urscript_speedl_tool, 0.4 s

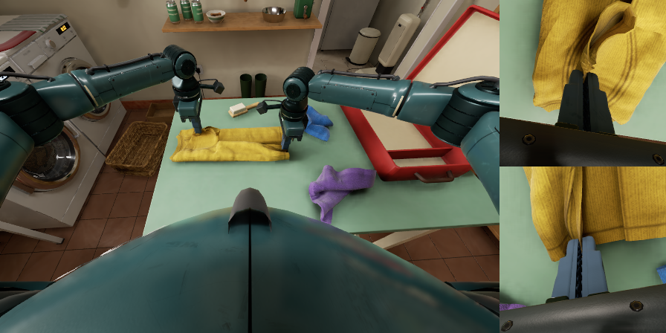R 115 453 412, -1 100 0, -6 0 100, 2. L -169 426 458, -1 100 0, 5 0 -100, 3. Base. Head 0 54. Camera 496, 0 81 58, 100 0 0

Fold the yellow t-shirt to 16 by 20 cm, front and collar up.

speedl(in_tool([0.000, 0.006, 0.021, 0.00, 0.00, 0.00]), a=5) # right
rq_move(251) # right
speedl(in_tool([0.001, -0.021, 0.050, 0.00, 0.00, 0.00]), a=5) # left
rq_move(248) # left
set_base([0.000, 0.000, 0.000])
set_head([0.00, 0.00])
